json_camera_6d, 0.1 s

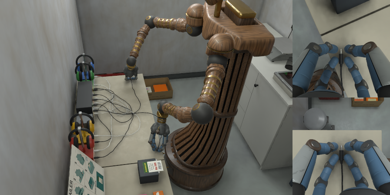R -142 -189 2374, -8 36 93, 79 59 -16, 28, tips 0 -24 179, 25 0 179, 1 23 178, -23 -1 178. L 74 335 1734, -14 97 18, -84 -2 -54, 29, tips 0 25 179, 24 0 179, 0 -24 179, -24 0 178. Base. Camera 1381, 1 -77 -63
{"right": {"position": [-0.142, -0.189, 2.374], "rotation": [0.606, -0.722, 0.333, 0.791, 0.590, -0.160], "gripper": 0.028, "thumb": [0.000, -0.024, 0.179], "index": [0.025, 0.000, 0.179], "middle": [0.001, 0.023, 0.178], "ring": [-0.023, -0.001, 0.178]}, "left": {"position": [0.074, 0.335, 1.734], "rotation": [0.526, 0.222, -0.821, -0.840, -0.019, -0.543], "gripper": 0.029, "thumb": [0.000, 0.025, 0.179], "index": [0.024, 0.000, 0.179], "middle": [0.000, -0.024, 0.179], "ring": [-0.024, 0.000, 0.178]}, "base": [0.000, 0.000, 0.000]}

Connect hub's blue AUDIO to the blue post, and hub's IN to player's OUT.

{"right": {"position": [-0.142, -0.187, 2.375], "rotation": [0.604, -0.724, 0.333, 0.793, 0.589, -0.158], "gripper": 0.021, "thumb": [0.000, -0.020, 0.179], "index": [0.019, 0.000, 0.179], "middle": [0.000, 0.021, 0.179], "ring": [-0.020, 0.000, 0.179]}, "left": {"position": [0.073, 0.337, 1.736], "rotation": [0.526, 0.221, -0.821, -0.840, -0.020, -0.543], "gripper": 0.020, "thumb": [0.000, 0.020, 0.179], "index": [0.020, 0.000, 0.179], "middle": [0.000, -0.020, 0.179], "ring": [-0.020, 0.000, 0.179]}, "base": [0.000, 0.000, 0.000]}
